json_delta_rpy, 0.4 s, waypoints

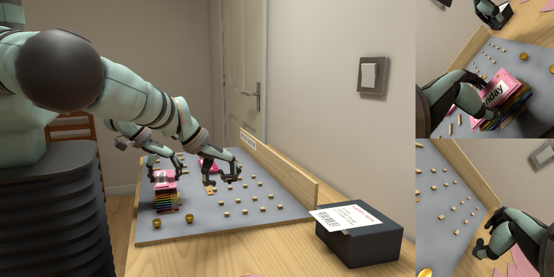R 468 -291 109, 2 -6 -100, 99 -11 3, 15, tips 14 20 91, 14 58 92, 5 36 62. L 355 -129 85, 0 2 -100, -99 13 1, 55, tips 13 -6 104, 18 -74 105, 3 -74 105. Base. Camera 271 -861 392, 27 92 -27, 96 -29 -4

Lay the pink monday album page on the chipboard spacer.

{"right": {"grip": 0.18, "thumb": {"thumb_x": 0.1, "thumb_y": -0.2, "thumb_z": 0.0}, "index": {"index_x": 0.0, "index_y": 0.1, "index_z": 0.0}, "middle": {"middle_x": 0.0, "middle_y": 0.1, "middle_z": 0.1}}, "left": {"position": {"x": -0.1, "y": -0.1, "z": -9.3}, "grip": 0.49, "thumb": {"thumb_x": 0.0, "thumb_y": -4.8, "thumb_z": 0.0}, "index": {"index_x": 0.0, "index_y": 2.9, "index_z": 0.1}, "middle": {"middle_x": 0.0, "middle_y": 2.7, "middle_z": -0.1}}, "base": {"forward": 0.0, "left": 0.2, "turn_left": 0.0}}
